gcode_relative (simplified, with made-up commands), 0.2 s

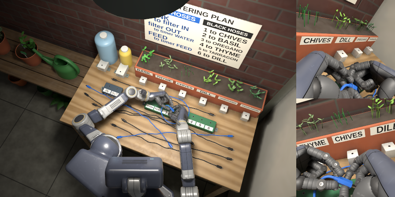R 513 160 949, 7 76 -65, 100 -8 0, 2, tips 18 34 106, 19 56 108, 6 45 63, -10 43 56, -22 42 50. L 512 173 971, -11 -89 -44, -99 12 0, 4, tips 16 -36 124, 24 -58 126, 7 -52 126, -10 -40 61, -21 -40 55. Base. Camera -24 -114 2372, 33 27 -91, 61 -79 -2

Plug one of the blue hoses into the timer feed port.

T1 G91 G1 X0.0 Y0.0 Z0.0 A0.0 B0.0 C0.0 S0.0
T1 M100 (thumb) 0.4 -1.0 0.3
T1 M100 (index) -1.1 2.1 1.1
T2 G91 G1 X0.0 Y0.0 Z0.0 A0.0 B0.0 C0.0 S0.0
T2 M100 (thumb) 0.2 -2.9 0.0
T2 M100 (index) -0.1 0.9 0.4
T2 M100 (ring) 0.0 0.0 -1.5
T2 M100 (little) 0.0 -0.5 -1.0
